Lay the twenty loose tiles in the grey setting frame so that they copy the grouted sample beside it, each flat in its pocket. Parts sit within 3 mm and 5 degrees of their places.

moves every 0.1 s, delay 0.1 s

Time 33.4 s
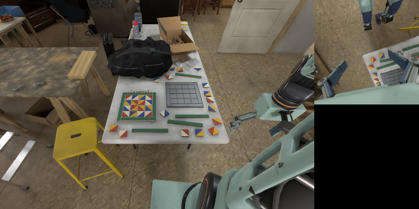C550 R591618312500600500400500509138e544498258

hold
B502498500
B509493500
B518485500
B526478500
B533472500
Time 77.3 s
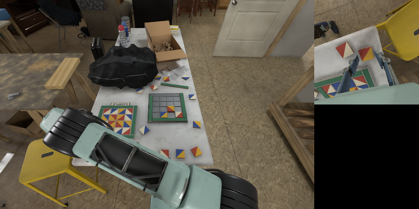C550 R397689326500600500400500505061e456569283

R501507499
R500503500
hold
hold
R500500500500500500484
hold
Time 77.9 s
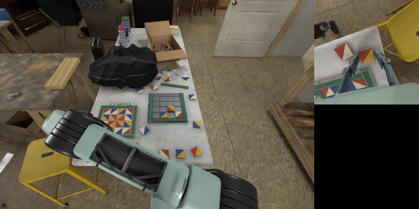C550 R397691325500600500400500505061e456571283

hold
hold
hold
R500500500500500500496
hold
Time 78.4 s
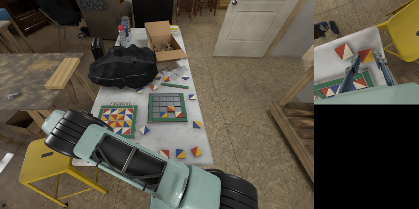C550 R397691325500600500400500505047e456571283

hold
R500492500
R501483501e501488496
R508473506500497500500e505477497
R518470512500493500500
R531473523499487500500
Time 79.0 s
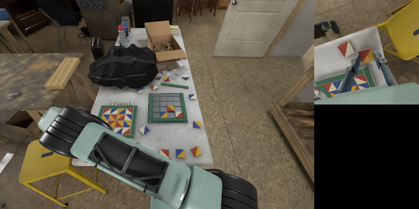C550 R399685327500600500400500504047e457565283

R544481533499482499500
R552490539499479499500
R554496539500478499500
R556499540500478499500
R555500540500478500500
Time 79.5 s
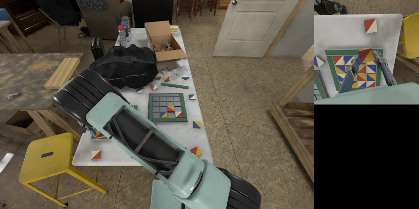C550 R422676344500600500404500471047e469551295

R554500540499478500500
R556500541499478499500
R555500541500478499500
R555500540500477500500
R555499540500477500500
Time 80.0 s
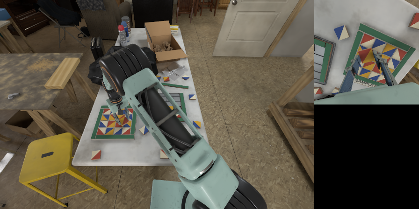C550 R451676366500600500424500435047e486547312

R554500540500478500500
R554500540500478500500e535507522
R554500539500478500500
R554501540501478500500
R554503540501478500500
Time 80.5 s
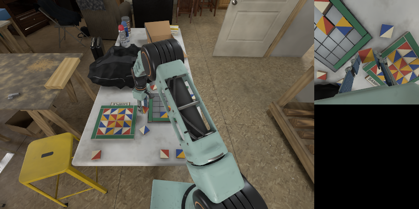C550 R481676389500600499458499409047e506550326

R554510539500478500500
R551516537500480500500
R540519529501484500500
R527516520502489500500
R513510511501494500500
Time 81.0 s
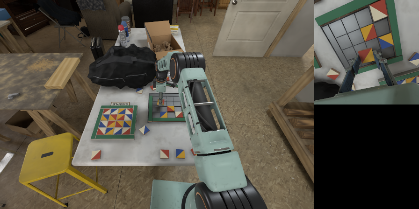C550 R508682409500600499495499400047e525565337

R504505504
hold
hold
hold
hold
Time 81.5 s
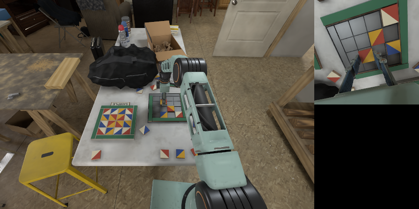C550 R512685411500600500500500400047e527569338

R499503501500499500500
R499506502
R499509501
R500508500
R500505500
R500503500500500500510
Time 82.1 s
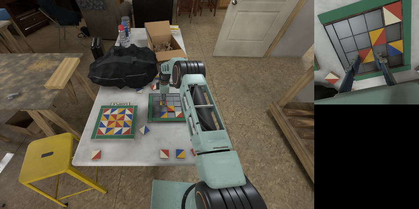C550 R511688412500600500501500400047e527572339

R500501500500500500506
hold
hold
hold
hold
R500493500
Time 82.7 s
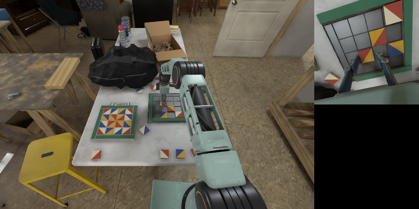C550 R511689412500600500501500400053e527573339

R499485499500500500508
R494478494
R486476486500499500500
R473480474
R462487463500498500500
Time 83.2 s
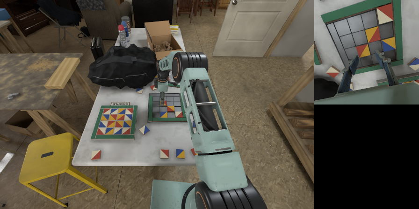C550 R507679408500600500502500400061e526563337

R456494457499498500500
R454497455499498500500
R454500455499498500500
R454500455499498500500e469483481
R454500455499498500500
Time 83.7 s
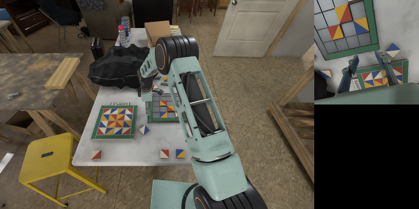C550 R483677384500600500506500400061e513547328

R454500455500498500500
R454500455500498500500
R454500455499498500500
R454500455499498500500
R453500455500498500500
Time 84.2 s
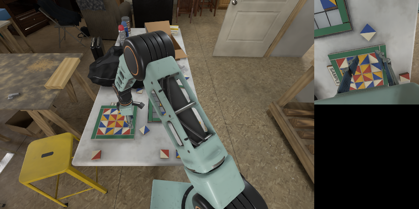C550 R458677359500600500509500400061e497541316

R454500455500498500500
R454500455499498500500
R454501454499498500500
R454503456500498501500
R455510457500498501500
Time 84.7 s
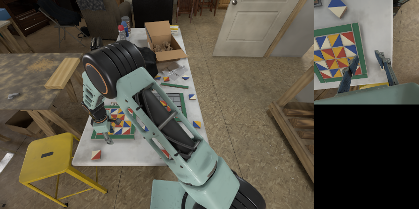C550 R433677334500600500513500401061e481540302

R457517458500498500500
R466519467500498500500
R476517477
R489510489
R497505496
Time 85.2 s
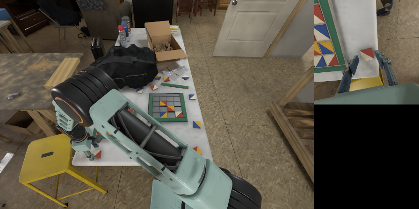C550 R415686316501600500516500401061e468549292

hold
hold
hold
R498505501
R498510502
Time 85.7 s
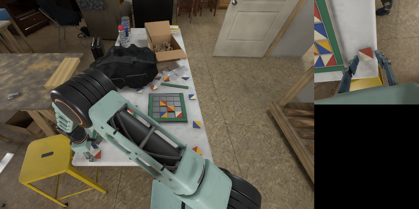C550 R415686316500600500516500401061e467550292

R499511502
R500508501
R499505500
hold
hold
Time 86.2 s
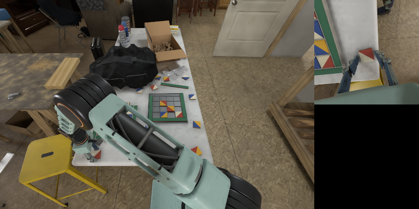C550 R414691316500600500516500401061e466554293

R501500500500500500483
hold
hold
hold
hold
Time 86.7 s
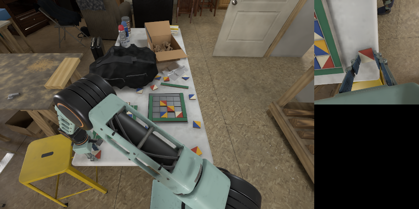C550 R415691316500600500516500401047e466554293

hold
R500492500500500500496
R501483501500501500500
R507474506500504500500e509479496
R516470513500509500500
R529474524500517500500
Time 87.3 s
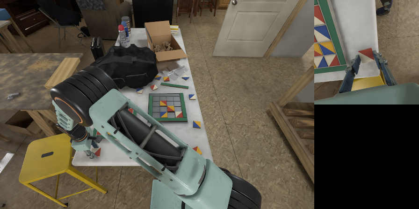C550 R417683318500600500511500401047e468548292

R541482533499524500500
R548491539499528500500
R550497541500529499500
R550500541500529499500
R550500541500529500500
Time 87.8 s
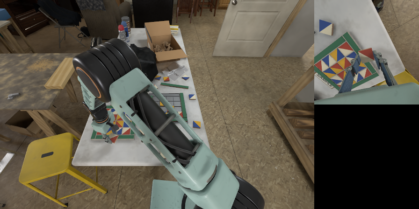C550 R440676337500600500464500407047e480538298

R552500541500529500500
R551499541500529499500
R551500541500530499500
R551500541501530500500
R551501541501529500500
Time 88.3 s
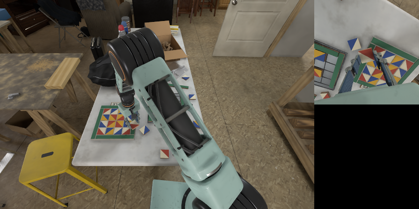C550 R468676360500600500420500440047e491538309

R551503540500529500500e516511519
R550508541500529499500
R547514538501527499500
R538516530501521500500
R526515521501515500500
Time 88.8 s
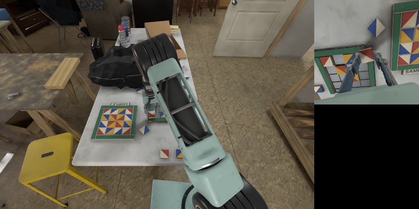C550 R494681381500600499401500489047e500546321

R513510511501508500500
R504505504
hold
hold
hold
hold
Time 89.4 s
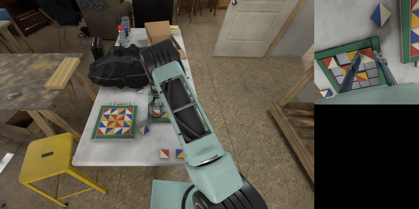C550 R499684386500600500400500499047e503551325

R499502499
R499505498
R499507498
R499506499
R500504500
hold
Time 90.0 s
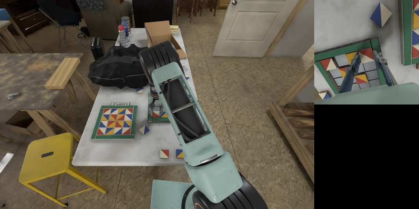C550 R498687385500600500400500498047e503552326

hold
R500500500500500500510
R500500500500500500506
hold
hold
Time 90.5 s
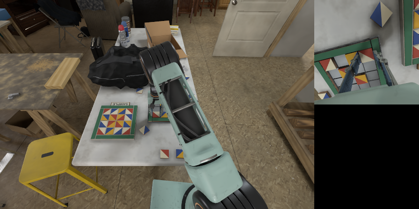C550 R498687385500600500400500498053e503553326

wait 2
R500496500
R499492499500499500508
R495490493500495500500
R490490485500490500500
R482493472500481500500
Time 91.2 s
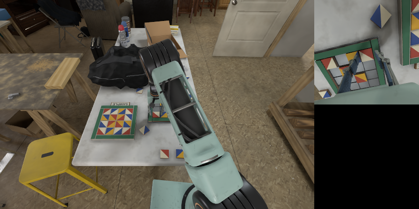C550 R498685384500600500400500495062e503550325

R475497461500472500500
R471502454499468500500
R472505455499469499500
R477508464499475500500
R483508474500482500500
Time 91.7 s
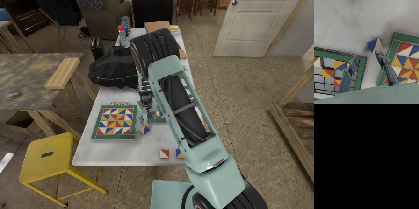C550 R485684364500600500414500449061e499541317

R493506487500491500500
hold
R500501500499500500500
hold
hold
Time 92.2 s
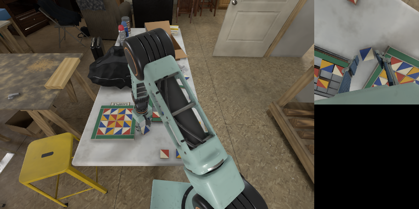C550 R481686357500600500424500435061e497541316

hold
R499505500
R499509500
R499510500
R499508501
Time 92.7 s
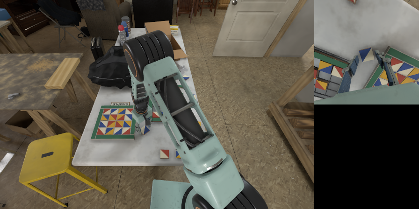C550 R481688357500600500424500435062e496542317

R500505500
R500502500
hold
R500500500500500500483
hold
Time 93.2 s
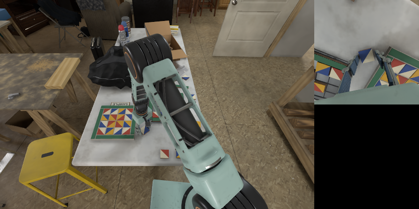C550 R480691357500600500424500435062e496544318

hold
hold
hold
hold
R500493500500500500496
R501485501500501500500
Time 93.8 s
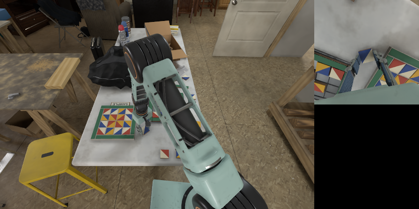C550 R480691357500600500424500435047e496544317

R508479505500504500500
R517477511500508500500
R533481521500514500500
R546488529500520500500
R553496533499523500500
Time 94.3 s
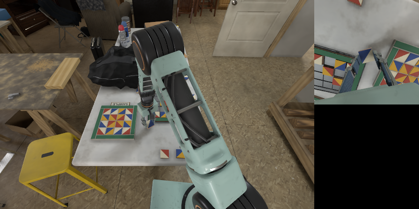C550 R491680364500600500414500448047e502537316

R555500535500525500500e523510517
R555504535501525500500e521515518
R552507533501523500500
R542510526501518500500
R529510518501513500500
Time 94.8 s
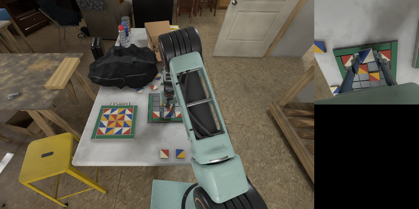C550 R519682382500600499400500490047e515543326

R513506509501507499500
R504502503
hold
R500500500
hold
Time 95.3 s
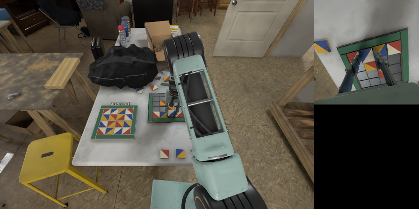C550 R525684386500600500400500499047e518547329

hold
R500503501
R499506501
R499507501
R500506500
R500504500
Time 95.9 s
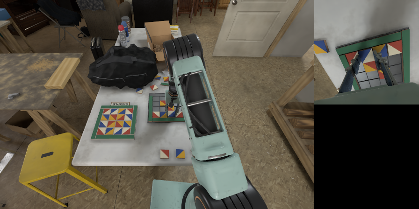C550 R524686386500600500400500499047e518549330

R500502500
R500501500
R500501499500500500510
R500500500500500500506
hold
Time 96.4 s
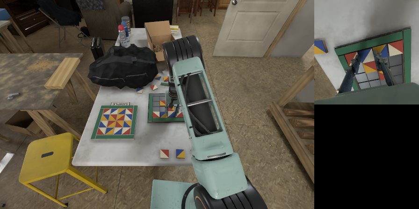C550 R524688386500600500400500499050e518550330

R500500500
hold
hold
R500496500
R501491499500500500508
R507488497500501500500
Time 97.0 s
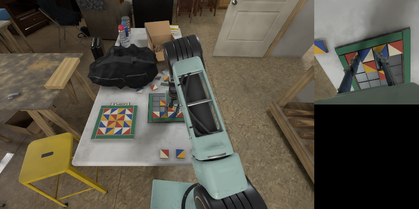C550 R525686386500600500400500499054e518550330

R516488493500502500500
R531491487499504500500
R542495482499506501500
R548499479500506501500
R550501478500506500500
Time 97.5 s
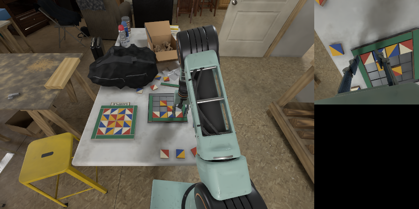C550 R540682380499600500400499506062e525543328

R549504478499507500500
R548507479499507500500
R538509483500505499500
R526510487500503499500
R512507494
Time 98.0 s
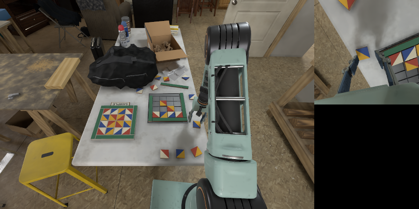C550 R563685369500600500401500517061e542541328

R505503498
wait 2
R500500500
hold
R500501500
R500505500
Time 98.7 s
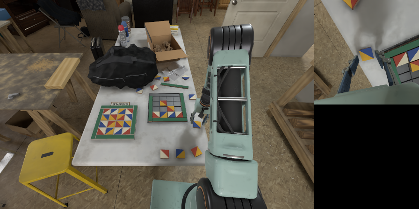C550 R566686368500600500402500517061e545542328

R501510501
R501511501
R500509500
R500505500
R500502500
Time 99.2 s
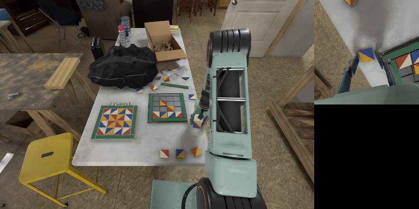C550 R566691368500600500402500517061e545545330

R500501500
R500501500500500500483
R500500500
hold
hold
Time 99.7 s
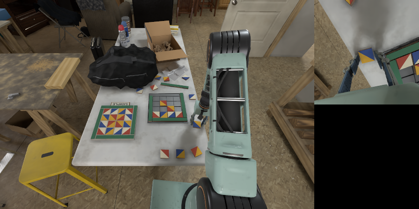C550 R566691369500600500402500517051e546545330

hold
hold
R500492500500500500496
R499484501e493490495
R493478508500499500500
R485477517500497500500
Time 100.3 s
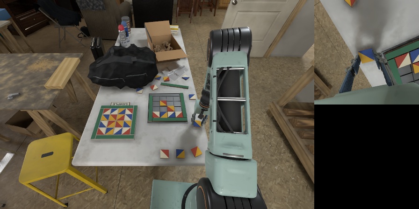C550 R566688369500600500402500517047e544543329

R473483532500495500500
R461491543499493500500
R455501549499492500500
R455506550501491500500
R464509540501493500500
